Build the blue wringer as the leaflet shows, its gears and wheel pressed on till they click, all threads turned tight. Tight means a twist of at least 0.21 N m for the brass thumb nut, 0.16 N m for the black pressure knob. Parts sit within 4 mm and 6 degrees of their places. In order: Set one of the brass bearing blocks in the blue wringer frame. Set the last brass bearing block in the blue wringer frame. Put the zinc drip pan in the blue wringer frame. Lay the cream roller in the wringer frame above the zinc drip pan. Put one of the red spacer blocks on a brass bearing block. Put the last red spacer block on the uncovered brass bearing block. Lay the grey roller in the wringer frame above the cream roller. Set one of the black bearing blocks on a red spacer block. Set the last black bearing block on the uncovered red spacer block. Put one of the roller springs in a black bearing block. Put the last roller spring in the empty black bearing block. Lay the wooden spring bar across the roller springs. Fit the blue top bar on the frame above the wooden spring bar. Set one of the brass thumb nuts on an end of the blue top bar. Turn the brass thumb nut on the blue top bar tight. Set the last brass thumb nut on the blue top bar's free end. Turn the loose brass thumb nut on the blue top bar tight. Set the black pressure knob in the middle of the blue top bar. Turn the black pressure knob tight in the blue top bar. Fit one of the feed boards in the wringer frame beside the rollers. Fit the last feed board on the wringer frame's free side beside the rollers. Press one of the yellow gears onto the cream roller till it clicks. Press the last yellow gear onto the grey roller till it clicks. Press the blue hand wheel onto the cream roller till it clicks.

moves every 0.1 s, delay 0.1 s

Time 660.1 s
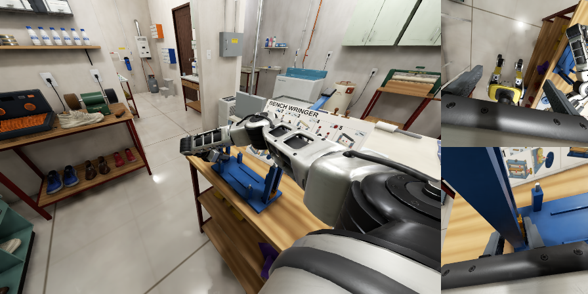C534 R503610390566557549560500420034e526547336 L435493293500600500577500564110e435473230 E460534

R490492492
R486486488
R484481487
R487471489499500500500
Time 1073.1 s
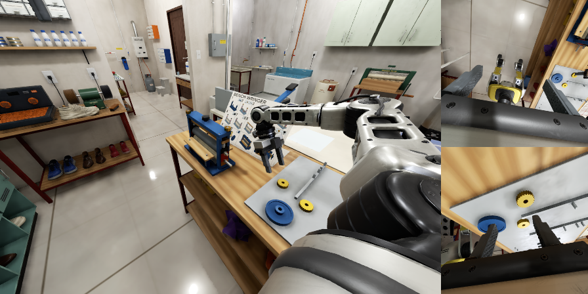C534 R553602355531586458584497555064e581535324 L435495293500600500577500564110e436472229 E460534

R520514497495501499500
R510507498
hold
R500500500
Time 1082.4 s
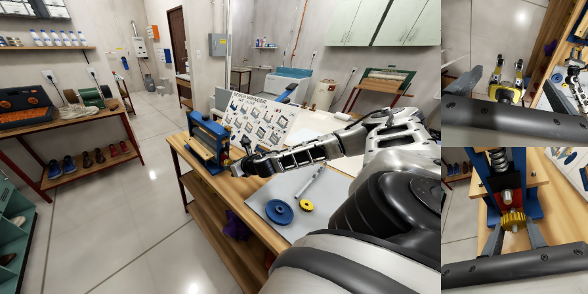C534 R506610373454557568580494560039e589538318 L436494293500600500577500564110e436472229 E460534

R496500504e496500503
R497500504e496500503
R497500505e496501502
R497500505
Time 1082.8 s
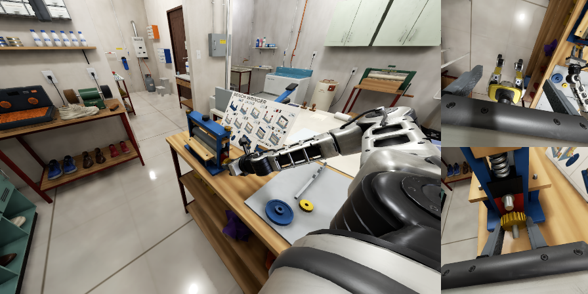C534 R504610375454557568580494560039e587538319 L436495293500600500577500564110e436472229 E460534

R497500504
R496500505
R496500506
R495500507
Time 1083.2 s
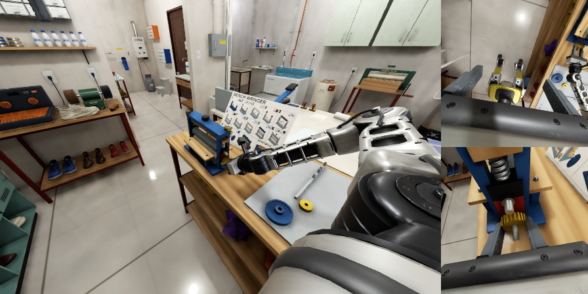C534 R503610376454558568580494560039e586539320 L436495293500600500577500564110e435472229 E460534

R493499509
R492499511
R491499513
R489499515
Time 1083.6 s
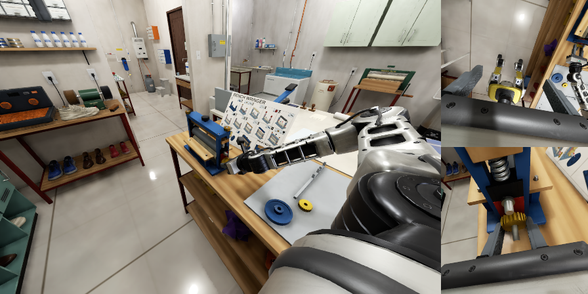C534 R503610377454559567580494559039e585539321 L436494293500600500577500564110e435472229 E460534

R499501502501500500500
hold
R500501499
R500501499
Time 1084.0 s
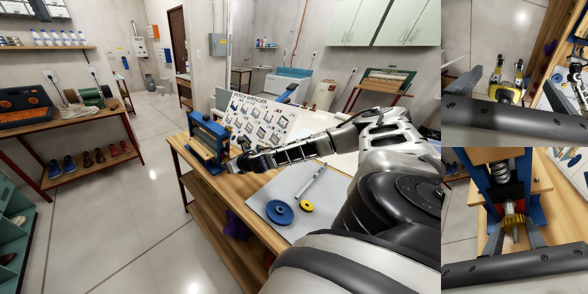C534 R503610376455558567580494559038e586539320 L435495293500600500577500564110e436472229 E460534

R501501499 L501500501
hold
R501500499501500501500
R502499497
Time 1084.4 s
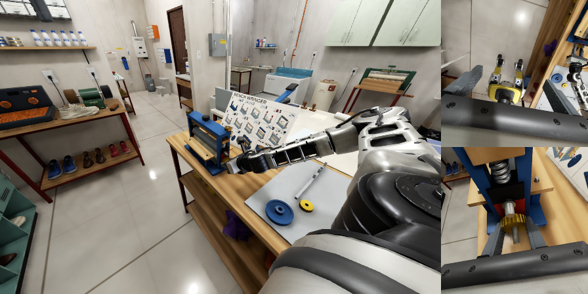C534 R503610376454558567580494559038e586539320 L436495293500600500577500564110e436472229 E460534

R503499496
R504499496
R503499496
R503499496
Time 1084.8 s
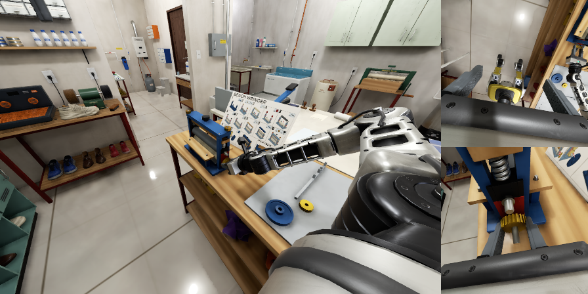C534 R504610375454558567580494560038e587539320 L436495293500600500577500564110e436472229 E460534

R504499495
hold
hold
R501499499500500500500
hold
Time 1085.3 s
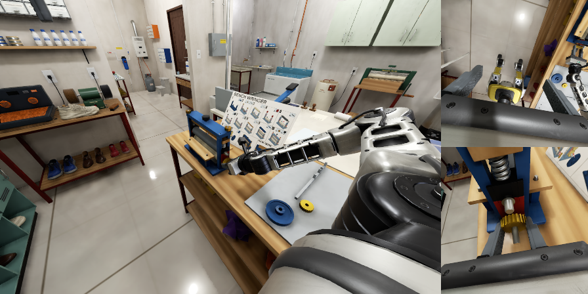C534 R504610375454558567580494560038e587539319 L436495293500600500577500564110e436472229 E460534

R501499499
hold
R500500500
hold
hold
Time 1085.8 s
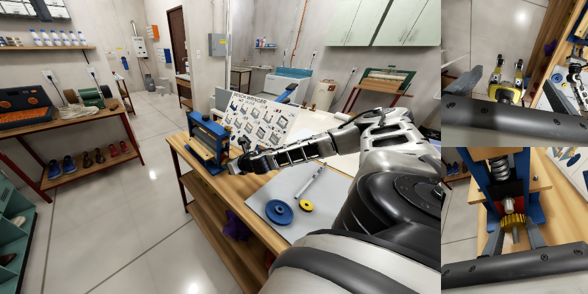C534 R504610375454558567580494560038e587539320 L436495293500600500577500564110e436472229 E460534

hold
hold
R500500500500500500518
hold
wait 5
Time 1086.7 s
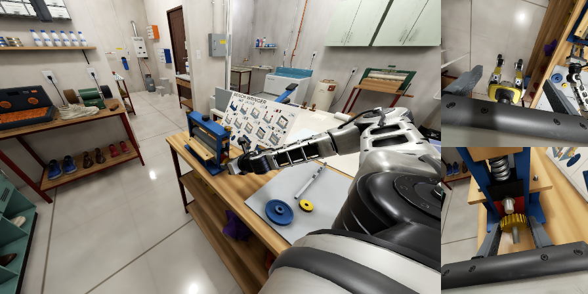C534 R504610375454558567580494560055e587539320 L436495293500600500577500564110e436472229 E460534

hold
R504500494
R511500485501500501500
R518499477
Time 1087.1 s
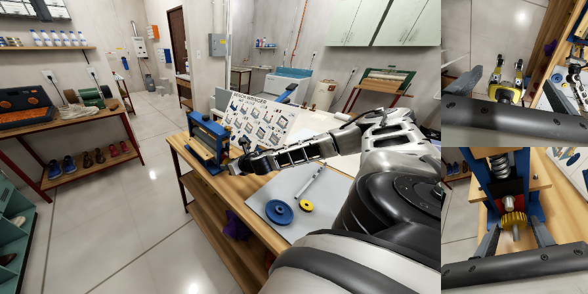C534 R505610374454558567580494560056e587539319 L436495293500600500577500564110e436472229 E460534

R521499473
R521496472
R520488473
R522479474499500499508
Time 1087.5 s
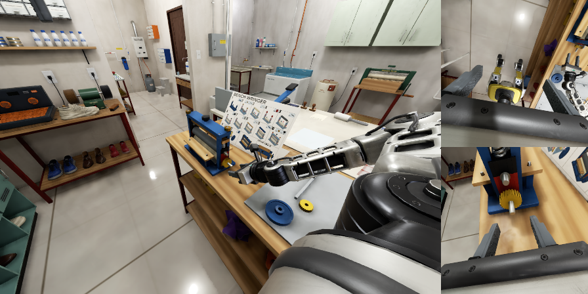C534 R514609362454557568580494560056e596538310 L436495293500600500577500564110e436472229 E460534

R524471474496500497500
R526476477491500495500
R525492483487501492500
R524504488484501490500
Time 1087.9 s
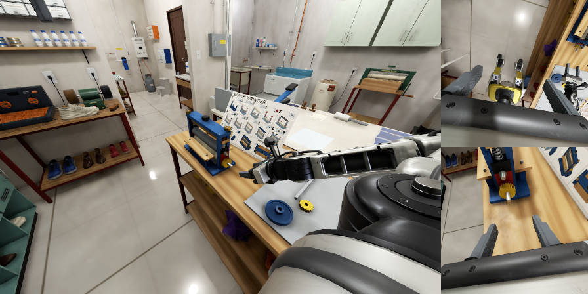C534 R524599352457565563580495560064e606531294 L436495293500600500577500564110e436472229 E460534

R524508489483501489500e499479496
R524508489483501489500e498483498
R524507488483502489500
R524507487483502489500
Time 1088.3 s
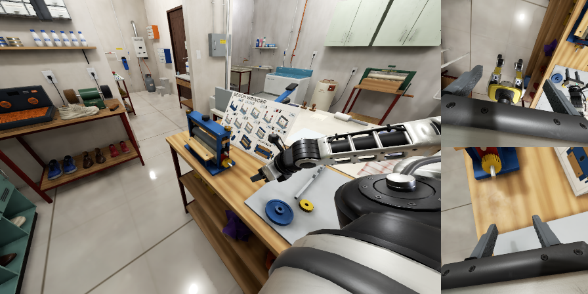C534 R534601347470584545580496559064e606522291 L436494293500600500577500564110e436472229 E460534

R525507487483501489500
R525507487483501489500
R525506487483501489500
R524505487483501489500
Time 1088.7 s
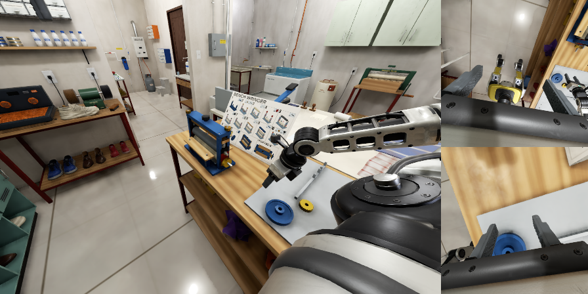C534 R545604342486596523581498558064e605517292 L436494293500600500577500564110e436472229 E460534

R524505487483502490500
R524505487483502489500
R525504487483501489500
R525504487483501489500
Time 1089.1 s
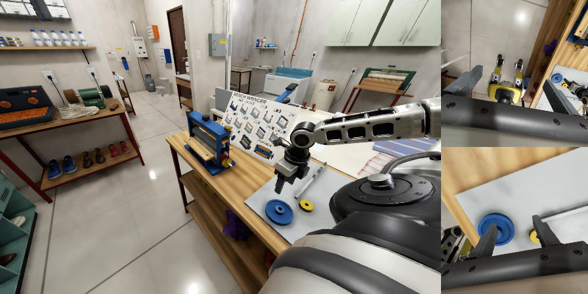C534 R555606337502600499582499557064e603517295 L436494293500600500577500564110e436472229 E460534

R525503488484501489500
R524503488484501489500
R524503487483502489500
R524502488483502489500
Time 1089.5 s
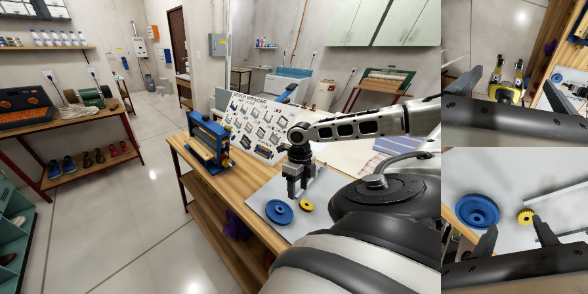C534 R566607331517595475583500556064e601519299 L436494293500600500577500564110e436472229 E460534

R523502489485501489500
R519501490487501491500
R514501493491501494500
R508500496495500496500
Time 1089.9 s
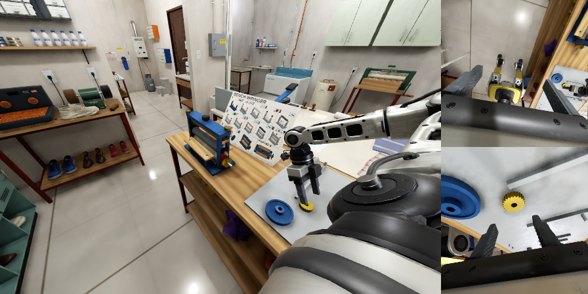C534 R575608327529585455584500554064e599523304 L436494293500600500577500564110e436472229 E460534

R503500498
hold
R500500500500500500500
hold
R500504501
R498510503
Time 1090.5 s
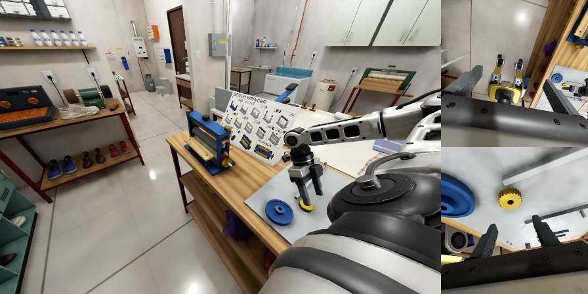C534 R576608326531582452584500554064e599524305 L436494293500600500577500564110e436472229 E460534

R498516504499500500500
R498518504
R499517502
R499514501
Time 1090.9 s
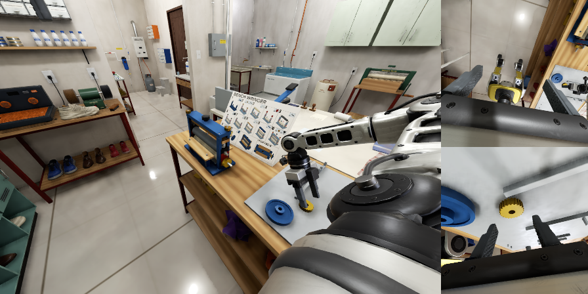C534 R575614327531582451584500554064e597528308 L436494293500600500577500564110e436472229 E460534

R500512500
R500510500
R500507500
hold
